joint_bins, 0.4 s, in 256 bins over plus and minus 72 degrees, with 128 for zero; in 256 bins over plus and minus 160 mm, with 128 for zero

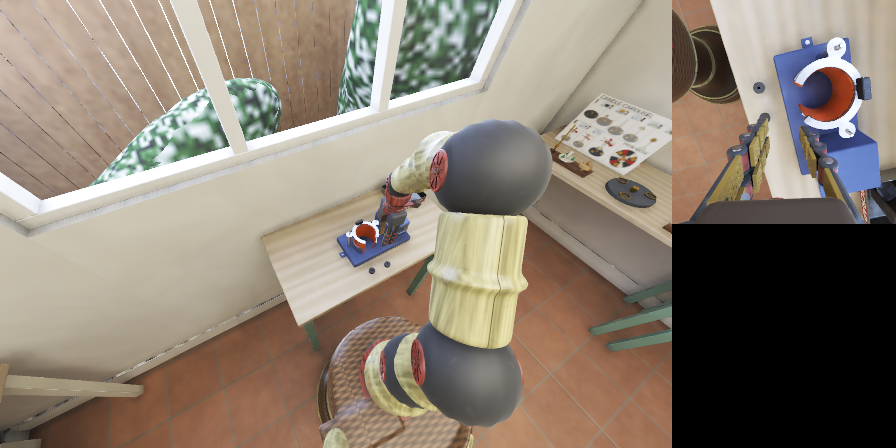R joints 26 -5 41 104 0 38 -112, 436 -199 175, 2 -1 -100, 100 -8 2, 40. Torso joints 257. Camera 42 162 920, 55 -23 -80, -38 -93 0

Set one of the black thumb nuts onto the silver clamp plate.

135 134 138 131 128 111 129 78 128
